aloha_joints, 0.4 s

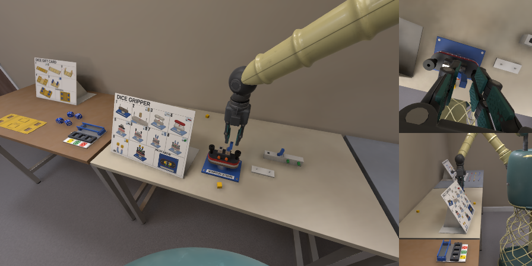R joints 149 19 32 119 -43 -50 66, 611 -85 184, 1 -1 -100, -23 -97 0, 28. Torso joints 597. Base. Camera 134 7 605, 76 7 -65, 9 -100 0
[2.597, 0.327, 0.566, 2.080, -0.745, -0.866, 1.144, 0.25, 0.597, 0.000, 0.000, 0.000]

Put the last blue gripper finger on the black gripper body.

[2.631, 0.386, 0.533, 2.056, -0.737, -0.925, 1.069, 0.25, 0.597, 0.000, 0.000, 0.000]
